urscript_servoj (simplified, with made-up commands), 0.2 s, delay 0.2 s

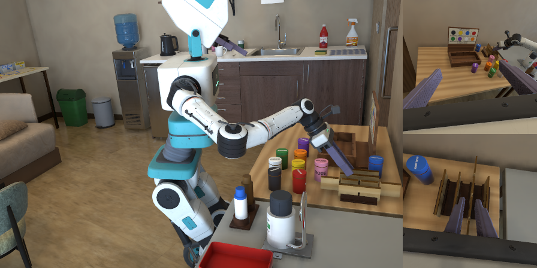R joints 65 52 -67 103 -137 78 63, 608 -307 887, 58 -15 -80, -24 -97 0, 23. L joints -17 66 107 136 -43 97 37, 223 296 1221, 73 -53 -42, -43 -84 32, 128. Torso joints 323. Base. Camera 319 -1446 1459, -16 92 -35, 99 14 -8
right: servoj([1.1354, 0.9092, -1.1705, 1.7934, -2.3832, 1.3627, 1.0914])
right: rq_move(210)
left: servoj([-0.2991, 1.1576, 1.8592, 2.3739, -0.7577, 1.6945, 0.6441])
left: rq_move(0)
set_torso([0.323])
set_base([0.000, 0.000, 0.0000])

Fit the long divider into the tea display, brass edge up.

right: servoj([1.1059, 0.8703, -1.1848, 1.6673, -2.4093, 1.2693, 1.0464])
set_base([0.000, 0.000, -0.0002])
